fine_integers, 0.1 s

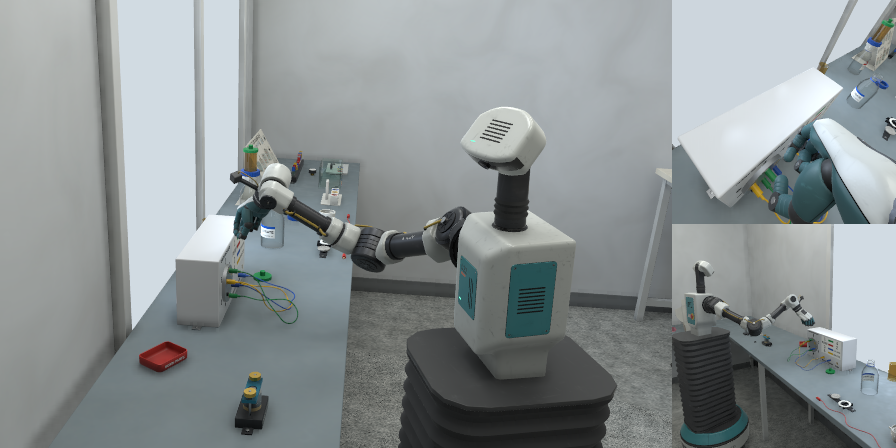R 499 -631 241, 32 16 -93, 17 -98 -11, 9, tips 17 30 106, 18 64 108, 7 44 74, -10 40 66, -21 39 59. Base. Camera 621 1160 896, -21 -93 -32, -98 20 5
49871,-63064,24127,-29534,-2308,-5138,911,1739,2971,10612,1763,6385,10758,663,4378,7392,-993,4013,6621,-2144,3900,5944,0,0,0

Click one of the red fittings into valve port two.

49850,-63129,24108,-29524,-2305,-5144,918,1698,2968,10583,1754,6362,10755,659,4371,7373,-998,4018,6550,-2106,3906,5928,-231,-743,-36
